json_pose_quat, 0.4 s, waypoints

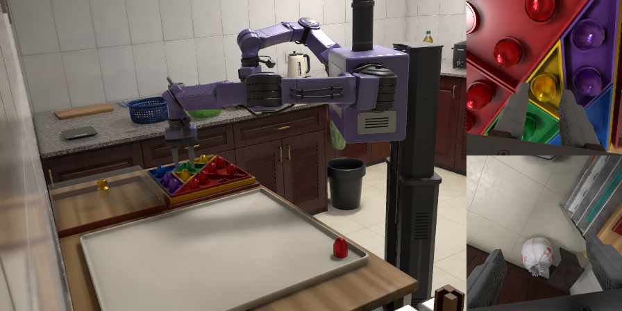R 401 -245 200, 0 0 -100, 36 93 0, 94. L 616 103 71, 0 0 -100, 98 21 0, 37. Base. Camera 348 1365 502, 8 -95 -31, -99 -6 -8
{"right": {"position": [0.401, -0.245, 0.200], "rotation": [0.000, 0.185, 0.983, 0.001], "gripper": 0.094}, "left": {"position": [0.616, 0.103, 0.071], "rotation": [0.002, 0.629, 0.777, -0.001], "gripper": 0.037}, "base": [0.000, 0.000, 0.000]}

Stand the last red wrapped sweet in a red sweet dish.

{"right": {"position": [0.400, -0.245, 0.200]}, "left": {"position": [0.548, 0.181, 0.086], "rotation": [0.000, 0.630, 0.777, 0.000]}}
